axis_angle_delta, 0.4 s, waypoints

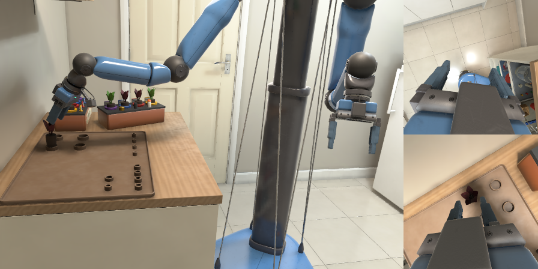R 524 -669 127, 14 -51 -85, -96 -27 0, 44. L 410 273 177, 37 7 -93, 17 -99 -1, 94. Base. Camera 1378 248 495, -87 -37 -33, -41 91 5

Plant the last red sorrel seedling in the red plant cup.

right position: -0.1 0.1 -2.0; rotation: 0.32 -0.75 0.59 0.3
left position: -0.1 0.0 -0.1
base: 0.0 0.0 0.0
